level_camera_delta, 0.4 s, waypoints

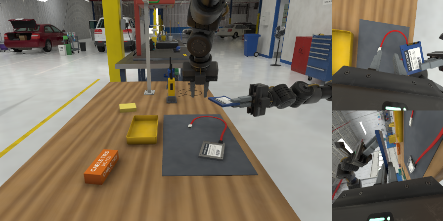R 238 251 757, -94 0 -33, 0 100 0, 6. L 114 221 779, 7 89 45, 99 -2 -11, 32. Camera 362, 0 34 94, 100 1 0

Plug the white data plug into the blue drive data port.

R500500500500500500495 L472593515510521500500
